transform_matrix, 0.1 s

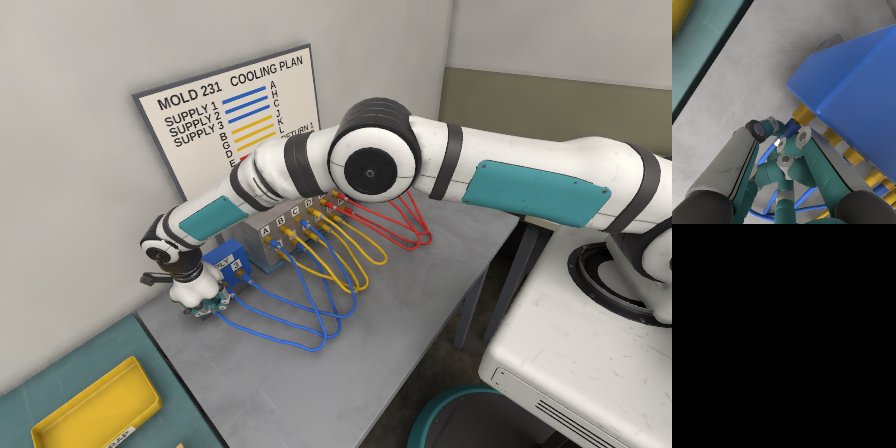R 701 372 84, 15 -4 -99, -21 -98 0, 13, tips 0 -11 147, -14 4 119, 8 14 150, -7 16 149, 20 7 91. Base. Camera 141 459 678, 57 -53 -63, -73 -68 -9
matrix: 0.966 -0.211 0.151 0.701 -0.208 -0.977 -0.037 0.372 0.155 0.004 -0.988 0.084; gripper: 0.013; thumb: 0.000 -0.011 0.147; index: -0.014 0.004 0.119; middle: 0.008 0.014 0.150; ring: -0.007 0.016 0.149; little: 0.020 0.007 0.091
base: 0.000 0.000 0.000

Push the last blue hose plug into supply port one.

matrix: 0.963 -0.212 0.166 0.713 -0.210 -0.977 -0.033 0.371 0.169 -0.003 -0.986 0.087; gripper: 0.000; thumb: 0.000 0.009 0.134; index: -0.016 0.006 0.116; middle: -0.002 -0.003 0.140; ring: 0.002 -0.002 0.138; little: 0.020 0.007 0.093
